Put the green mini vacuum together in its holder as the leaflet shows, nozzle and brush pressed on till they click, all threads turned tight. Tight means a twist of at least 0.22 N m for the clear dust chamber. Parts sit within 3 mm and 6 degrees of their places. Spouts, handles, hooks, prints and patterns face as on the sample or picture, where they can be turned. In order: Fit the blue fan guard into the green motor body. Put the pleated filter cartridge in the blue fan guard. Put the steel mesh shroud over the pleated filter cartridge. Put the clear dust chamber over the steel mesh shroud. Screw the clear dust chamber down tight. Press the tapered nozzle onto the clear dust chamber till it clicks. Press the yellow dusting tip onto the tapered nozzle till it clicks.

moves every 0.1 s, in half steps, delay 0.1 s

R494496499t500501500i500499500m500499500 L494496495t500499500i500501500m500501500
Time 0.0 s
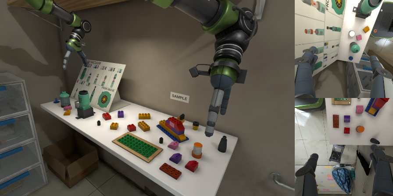C519 R548542344500600500552500585126t500425646i512574647m488574647e483449332 L396531487500600500448500415126t500575645i512426647m488426647e364435436

R496498498500504498500t500509500i500491500m500491500 L493502493500502498500t500491500i500509500m500509500e498506496
R498500498502512496500t500512500i500488500m500488500 L491510493502504498500t500488500i500512500m500512500e493522489
R500504496505522492500t500511499i500489499m500489499 L489524491504508496500t500489500i500511500m500511500e486540478
R501508494505532488500t500510499i500490499m500490499 L487534491509512495500t500489500i500511500m500511500e483548472
R499510490505538488500t500511500i500489500m500489500 L483544486511516493500t500489500i500511500m500511500e478560463
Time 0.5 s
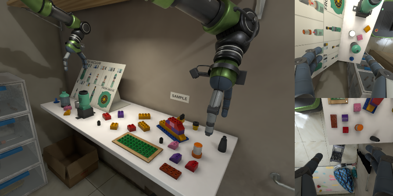C519 R549543343504600502561497579102t500439645i512559647m488559647e483450331 L395535486502600502444503417103t500561646i512441647m488441647e362441433

R499512486507542487500t500512500i500488500m500488500 L478552484511520491500t500489500i500511500m500511500e473568455
R500512482507544489500t500512500i500488500m500488500 L474556477511522491500t500489500i500511500m500511500e467574448
R498512478507546489500t500512500i500488500m500488500 L471556475513522491500t500489500i500511500m500511500e464574444
R499512476505546490500t500512500i500488500m500488500 L469552471513524491500t500489500i500511500m500511500
R497514472505546490500t500512500i500488500m500488500 L465548466513524491500t500489500i500511500m500511500
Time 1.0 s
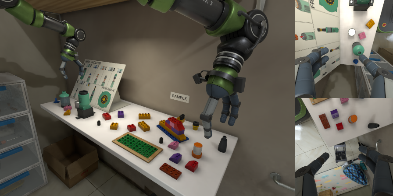C519 R550546340513599503583487555066t500458646i512541647m488541647e480454326 L390546482509599510432513427069t500543646i512458647m488458647e354458421

R497512472505546492500t500512500i500488500m500488500 L464542464513526493500t500489500i500512500m500512500
R493512467505546492500t500504500i500497500m500497500 L462536462513524495500t500488500i500512500m500512500
R492512465505546494500t500515497i500488498m500488498 L462530460510526497500t500488500i500512500m500512500
R490512463505546494500t500503500i500498500m500498500 L460526460510526497500t500487500i500513500m500513500
R488512463504546496500t500513497i500489498m500489498 L462520460508526499500t500495499i500504499m500504499
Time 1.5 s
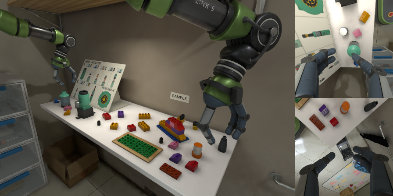C519 R549550333519598501596482523036t500474644i512527646m488527646e477458321 L383554475515598516421521443033t500525646i512475647m488475647e345471406

R486510460504548496500t500497501i500501501m500501501 L462518462508526499500t500485495i500512497m500512497
R484510458504548498500 L463514466506528501500t500497499i500503499m500503499
R482510458504548498500 L465512468506528503500t500487496i500510497m500510497
R481512456504546500500 L467508472506528505500t500502502i500500501m500500501
R479512455504546500500 L468508477504526504500t500494498i500505499m500505499
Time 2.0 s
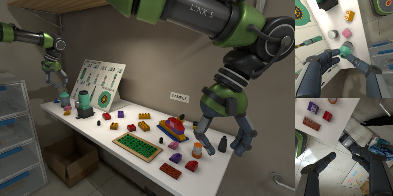C519 R547553324520598497597480488039t500471645i512528647m488528647e473462315 L376557467517597517411523462011t500513643i512485645m488485645e338477394

R475510455504546500500 L472506481501526506500t500505502i500496502m500496502
R473510455504546502500 L473506485501526506500t500505502i500498502m500498502
R468508456506546503500 L477506490499528508500
R469508454506548503500 L479506494499528508500i500499500m500499500
R465508454506548505500 L480506498497526510500
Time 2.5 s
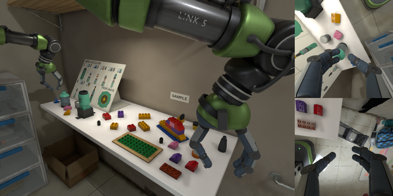C519 R541555314516598494587483455040t500471645i512528647m488528647e466467309 L371559464516598514404518481019t500519645i512482647m488482647e335479389

R464508456506546505500 L482506500497526510500
R460506458506546505500 L484506502495524512500
R458506457506546505500 L485506504495524512500
R456504459505546507500 L485506504493524511500
R454504461507546507500 L485506506493524511500
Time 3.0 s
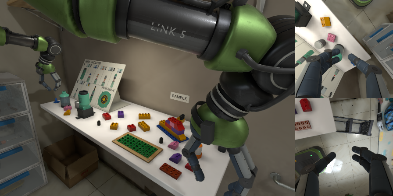C519 R533557305510599494567488427040t500471645i512528647m488528647e458472304 L368560465510599508401510498020t500519645i512482646m488482646e336478391

R452502461507546507500 L485504506493524511500
R452500463507546507500 L485504506495522512500
R451500467509544509500 L485504504495520512500
R451498471509542509500 L488502503495516510500
R458498475507534507500 L492502503495512508500
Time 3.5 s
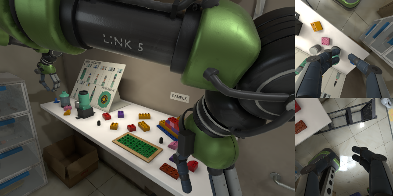C519 R523557297502600498539497408040t500471645i512528647m488528647e448476301 L365562466502600502401502514020t500519645i512482646m488482646e337477393

R468496482506526505500 L494500503496508504500
R479496490504516502500 L494500501498506502500
hold
hold
hold
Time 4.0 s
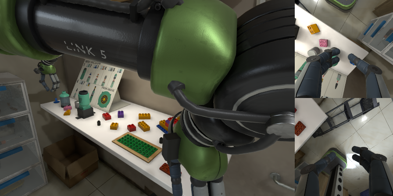C519 R519557295500600500528500404040t500471645i512528647m488528647e444477301 L364562466500600500402500518020t500519645i512482646m488482646e338477394

hold
hold
hold
R496498498
L496498500
hold
R496498500
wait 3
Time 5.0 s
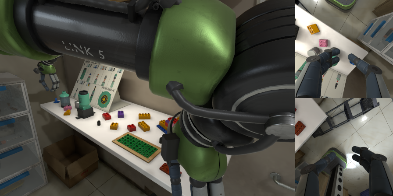C519 R519557295500600500528500404040t500471645i512528647m488528647e444477301 L364562466500600500402500518020t500519645i512482646m488482646e338477394

B504498504
B513495514
B526490527
B538486539
L505506507 B547483547
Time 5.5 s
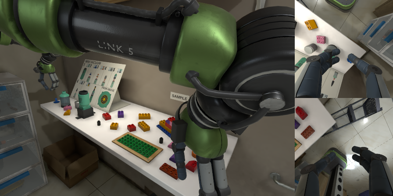C519 R527556312501600501535501406040t500471645i512528647m488528647e453477314 L360561472501600501401501511020t500519645i512482646m488482646e341477399

B551482551
B550482551
B545484548
B537487540
B527490528
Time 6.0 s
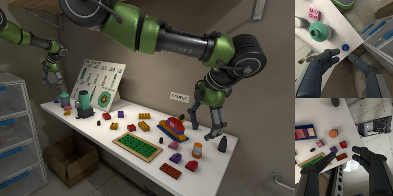C519 R548558363500600500551500414040t500471645i512528647m488528647e473478349 L355562489500600500400500493020t500519645i512482646m488482646e347477412

B514495515
hold
hold
hold
hold
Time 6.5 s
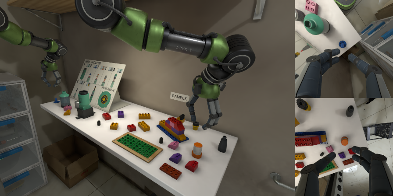C519 R548557368500600500553500415040t500471645i512528647m488528647e475477354 L352561490500600500400500490020t500519645i512482646m488482646e347477414

hold
hold
hold
hold
hold
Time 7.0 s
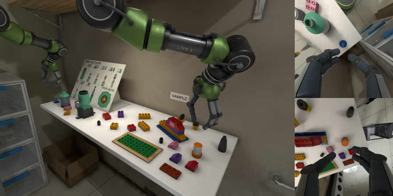C519 R549557370500600500553500415040t500471645i512528647m488528647e475477354 L353562491500600500400500490020t500519645i512482646m488482646e348477414

hold
hold
hold
R498500500 L498502500
R498510500e500512500 L498512498e500512500
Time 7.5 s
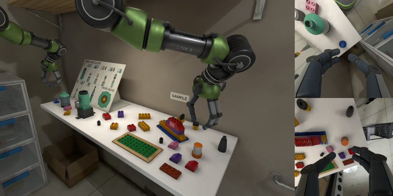C519 R549557369500600500553500415040t500471645i512528647m488528647e475477354 L353562491500600500400500490020t500519645i512482646m488482646e348477414

R498526498e500528500 L498528498e500528500
R498544498e502544500 L498546498e500544502
R498556498e502552500 L498556498e502550504
R498560500e504552500 L498560500e501552506
R498554500e502552500 L498556500e502552502
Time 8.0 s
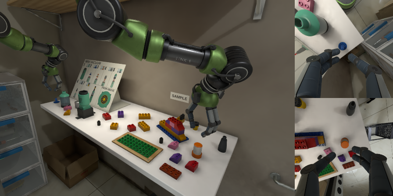C519 R549567369500600500553500415040t500471645i512528647m488528647e476486354 L353571491500600500400500490020t500519645i512482646m488482646e348485415

R498540500e498552500 L498542500e498552498
Re496536500 Le498536496
R498506498
hold
hold
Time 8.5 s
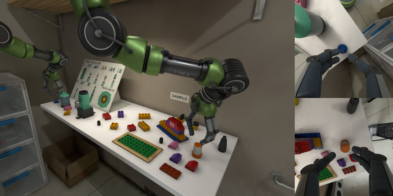C519 R549572369500600500553500415040t500471645i512528647m488528647e475492354 L353577491500600500400500490020t500519645i512482646m488482646e348492414

hold
L500516502t500499500
L502532504t500496499i500502500m500502500
L504542504t500497500
L502540502t500498499
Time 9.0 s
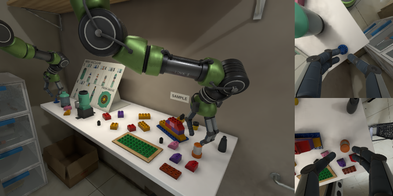C519 R549572369500600500553500415040t500471645i512528647m488528647e475492354 L353581491500600500400500490016t500516645i512483646m488483646e349491417

L500528500500500500500t500495498i500504499m500504499
L498516498t500499500i500500501m500500501
Lt500498500i500502500m500502500
Lt500503501i500499500m500499500
Lt500499500i500503499m500503499
Lt500498501i500504500m500504500
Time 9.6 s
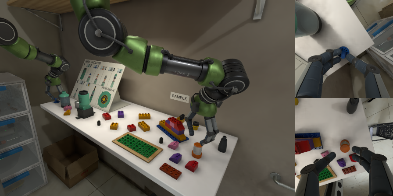C519 R549572369500600500553500415040t500471645i512528647m488528647e475492354 L354585492500600500400500490012t500515645i512486646m488486646e349490419

Lt500497501
Lt500497501i500504501m500504501
Lt500495500i500504500m500504500
Lt500495500i500505500m500505500
Lt500499500i500501500m500505500
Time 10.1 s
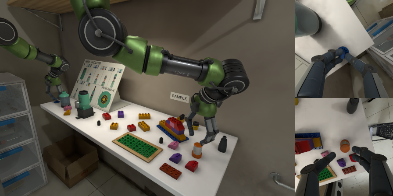C519 R549572369500600500553500415040t500471645i512528647m488528647e475492354 L354585492500600500400500490002t500510646i512490647m488491647e349489419

Lt500498499i500502499m500501499
Lt500494497i500505498m500503498
L498498498m500502498
L498484500500502500500t500495498i500504498m500502499
L498466498500506500500
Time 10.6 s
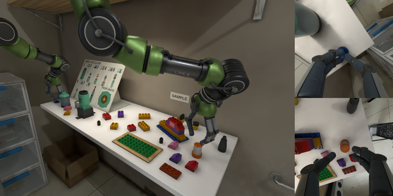C519 R549572369500600500553500415040t500471645i512528647m488528647e475492354 L354584492500600500400500490001t500509645i512491647m488492646e349490419

L502436496500516500500
L509412491500524498500
L526396479500532498500
L544394466500536498500i500505498m500503499
L566406451500538500500t500495498
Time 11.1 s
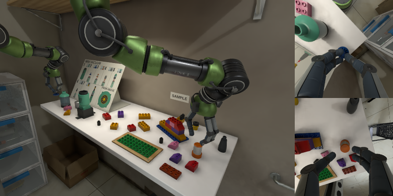C519 R549572369500600500553500415040t500471645i512528647m488528647e475492354 L357566489501600500400501508001t500509645i512491647m488492646e347494407

L581422442500540500500
L592440433498540498500
L598452428498540498500
L600458426498538498500
L600460426498538498500
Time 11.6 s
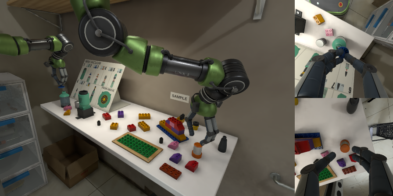C519 R549572369500600500553500415040t500471645i512528647m488528647e475492354 L377553475501600500407501536000t500509645i512491647m488492646e347496396

L600460426498538498500
L602460428498538498500
L602460428498538498500
L600462428498538498500
L600462426498538498500
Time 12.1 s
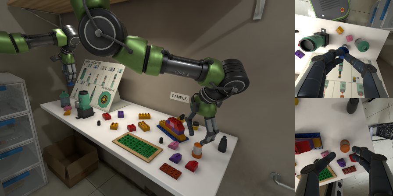C519 R549572369500600500553500415040t500471645i512528647m488528647e475492354 L399545460501600499421501561000t500509645i512491647m488492646e349496392

L598468428498538498500
L592492433498538498500
L578522444498534498500
L550540461498526498500
L526544479498516498500
